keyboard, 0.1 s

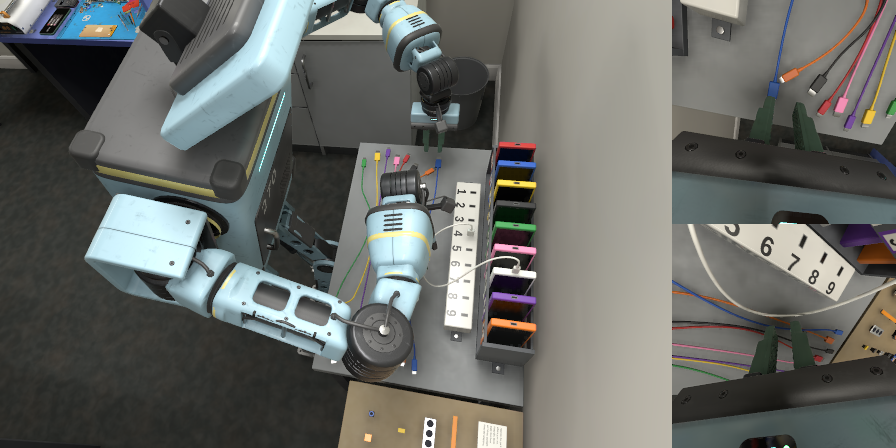R 36 922 392, 13 93 -34, 46 -36 -81, 17. L 102 957 730, -3 98 -18, -98 0 19, 23. Base. Camera 1025, -14 87 48, 99 16 0

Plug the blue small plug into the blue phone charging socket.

R> a3 f2 s11 k2 q2 j3 L> f1 i1
